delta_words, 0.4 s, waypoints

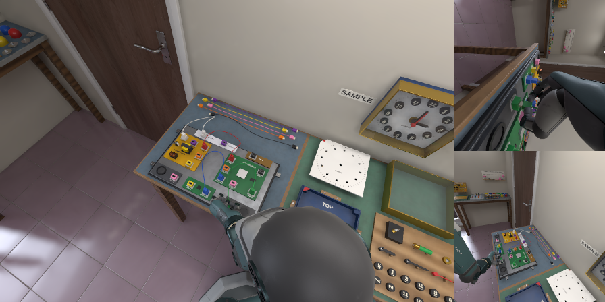R 6 710 244, 29 68 67, -89 -6 45, 3, tips 16 34 106, 19 58 108, 7 45 64. Base. Head 77 58. Camera 743, 0 85 52, 100 0 0

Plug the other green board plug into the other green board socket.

R down 2 near 2 tipaway 3 tipleft 1 close 2t501505498i501492496m500500499 B500500500 E499500
